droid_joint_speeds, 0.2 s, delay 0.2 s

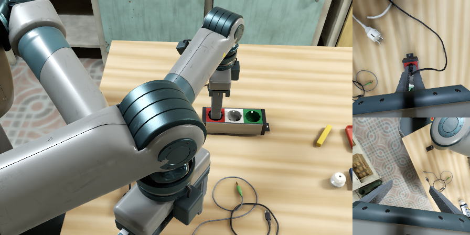R joints 110 8 -92 68 -72 98 -119, 664 7 253, 0 0 -100, 0 100 0, 128. L joints 74 -23 69 117 97 109 123, 497 422 58, 0 1 -100, -55 83 1, 12. Torso joints 613. Camera 824 -180 801, -40 53 -75, 80 60 -1

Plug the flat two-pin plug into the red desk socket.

[0.01, 0.01, 0.00, 0.02, 0.00, 0.00, 0.01, 0.00, 0.16, -0.02, 0.07, 0.01, -0.14, -0.07, -0.05, 1.00, -0.002]
